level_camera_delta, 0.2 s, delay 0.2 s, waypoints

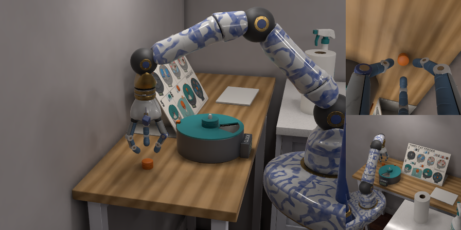R -84 570 1250, 0 100 0, -90 0 43, 46, tips 0 -31 147, 27 15 146, -27 16 147. Base. Camera 641, -1 36 93, 100 2 0

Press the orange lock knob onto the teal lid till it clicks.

R499514502500500501495t500501500i499500500m501499500 B500500500
